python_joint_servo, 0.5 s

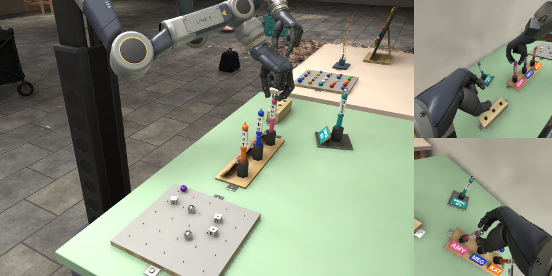R joints -7 41 -53 76 2 -81 56, 519 77 147, -1 0 -100, 100 6 -1, 20, tips 15 29 124, 24 64 125, 6 64 125, -9 41 66, -21 39 60. L joints 68 24 -35 95 62 -92 -30, 451 302 205, 1 -41 -91, -93 33 -15, 18, tips 15 -23 124, 15 -71 126, 6 -43 74, -10 -40 66, -21 -39 59. Torso joints 705. Base. Camera 824 -792 487, -45 76 -47, 86 51 0
right.servo_j([-0.130, 0.715, -0.923, 1.328, 0.035, -1.409, 0.974])
right.gripper.move(0.020)
right.move_thumb(0.015, 0.029, 0.124)
right.move_index(0.024, 0.064, 0.125)
right.move_middle(0.006, 0.064, 0.125)
right.move_ring(-0.009, 0.041, 0.066)
right.move_little(-0.021, 0.039, 0.060)
left.servo_j([1.179, 0.417, -0.615, 1.653, 1.081, -1.602, -0.532])
left.gripper.move(0.018)
left.move_thumb(0.015, -0.023, 0.124)
left.move_index(0.015, -0.071, 0.126)
left.move_middle(0.006, -0.043, 0.074)
left.move_ring(-0.010, -0.040, 0.066)
left.move_little(-0.021, -0.039, 0.059)
torso.move(0.705)
base.move(0.000, 0.000, 0.000)

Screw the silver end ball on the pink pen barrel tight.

right.servo_j([0.047, 0.702, -0.987, 1.387, 0.298, -1.201, 0.474])
right.move_thumb(0.014, 0.029, 0.124)
right.move_ring(-0.010, 0.041, 0.067)
left.servo_j([1.179, 0.418, -0.614, 1.653, 1.081, -1.603, -0.532])
left.move_index(0.015, -0.070, 0.125)
left.move_little(-0.021, -0.039, 0.060)
